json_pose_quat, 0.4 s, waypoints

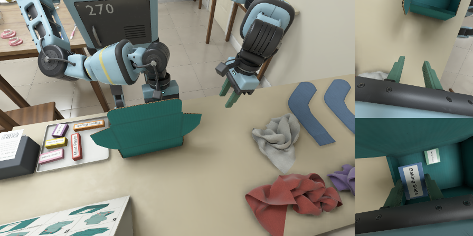R 483 100 116, 27 0 -96, 0 -100 0, 45. L 518 305 194, -2 -17 -99, -100 1 2, 40. Base. Camera 869 43 627, -57 16 -80, 24 97 2
{"right": {"position": [0.483, 0.100, 0.116], "rotation": [0.000, 0.991, 0.000, 0.134], "gripper": 0.045}, "left": {"position": [0.518, 0.305, 0.194], "rotation": [0.068, 0.701, -0.708, 0.053], "gripper": 0.040}, "base": [0.000, 0.000, 0.000]}

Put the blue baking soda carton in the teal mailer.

{"right": {"position": [0.483, 0.100, 0.056], "rotation": [-0.001, 0.991, 0.002, 0.134], "gripper": 0.043}, "left": {"position": [0.518, 0.305, 0.195]}}
